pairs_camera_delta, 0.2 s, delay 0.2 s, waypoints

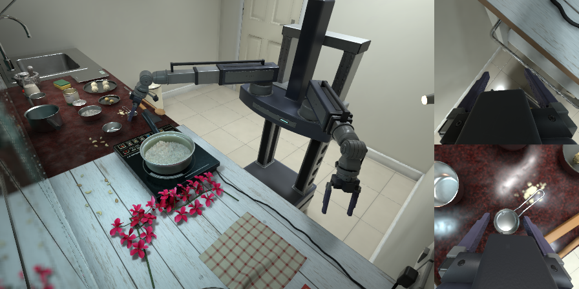R -466 -162 1307, -48 70 53, -2 -61 79, 76. L 435 242 865, -7 95 31, -100 -8 3, 80. Camera 1527, 4 -79 -61

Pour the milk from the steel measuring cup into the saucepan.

R: position x=+0 y=-8 z=-5 rotation rx=-0.1 ry=-0.2 rz=-0.4 | L: position x=+0 y=-8 z=-7 rotation rx=+0.4 ry=+0.5 rz=+0.4
